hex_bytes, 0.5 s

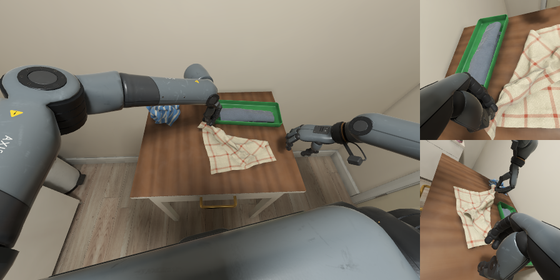R 317 533 312, -3 100 3, -84 -4 55, 34, tips 17 22 123, 26 72 125, 6 72 124, -15 73 121. L -6 550 450, -25 93 -27, -64 -37 -67, 0, tips 16 -47 120, 24 -53 124, 6 -56 124, -13 -51 121. Base. Head -13 56. Camera 1438, 0 83 55, 100 0 0

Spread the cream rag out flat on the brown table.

80B830814800800800A628008008008008008008008008007FA7F28017887BD8817F17F57FAFF67D195F8C380D6FD86780075383F7F577A800800800800800800
